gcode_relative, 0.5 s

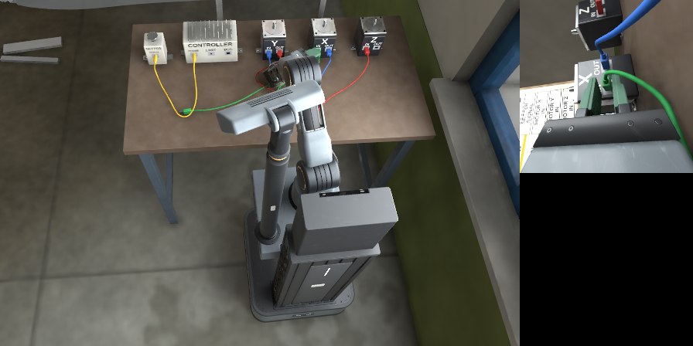R 588 -85 901, 48 -88 -1, -2 0 -100, 21. Base. Camera -526 281 2163, 45 -7 -89, -11 -99 3

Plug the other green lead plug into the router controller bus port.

G91 G1 X-41.1 Y53.6 Z55.9 A11.3 B0.0 C-3.2 S33.7
